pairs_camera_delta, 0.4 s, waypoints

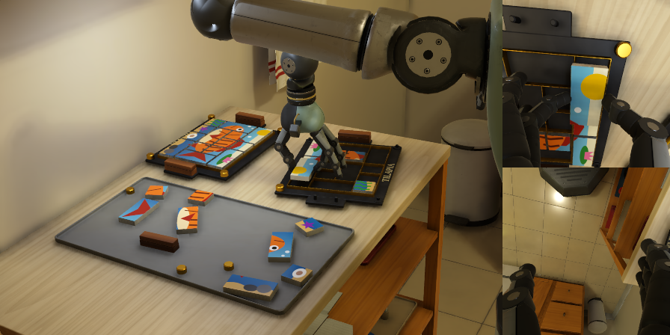R 523 -133 1481, 6 89 45, -97 -6 25, 126, tips 0 -75 145, 23 74 147, 0 74 147, -23 74 147. L 115 -7 1638, 8 89 44, -95 -7 31, 36, tips 0 28 145, 23 -78 145, 0 -26 146, -23 -77 145. Base. Camera 1632, -6 -89 -45

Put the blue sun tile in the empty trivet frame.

R: position x=+0 y=+0 z=+0 rotation rx=+0.1 ry=+0.0 rz=+0.0 | L: position x=-1 y=+2 z=+0 rotation rx=+0.2 ry=-0.1 rz=+0.2 grip=-15 thumb thumb_x=+0 thumb_y=-8 thumb_z=-2 index index_x=+0 index_y=+0 index_z=+0 middle middle_x=+0 middle_y=+13 middle_z=-3 ring ring_x=+0 ring_y=+0 ring_z=+0 | base forward=+0 left=+0 turn_left=+0.0
